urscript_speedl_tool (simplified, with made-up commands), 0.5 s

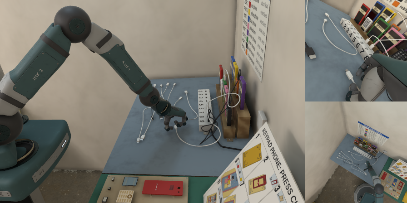R 36 597 873, -4 100 8, 92 0 39, 13, tips 17 27 107, 17 67 108, 6 43 74. Base. Camera 606, -5 46 89, 99 11 0

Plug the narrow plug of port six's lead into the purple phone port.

speedl(in_tool([-0.001, 0.001, 0.027, 0.00, 0.00, 0.00]), a=5)
rq_move(218)
set_thumb([0.000, -0.001, -0.002])
set_index([0.000, 0.000, 0.000])
set_middle([0.000, 0.000, 0.000])
set_base([0.000, 0.000, 0.000])
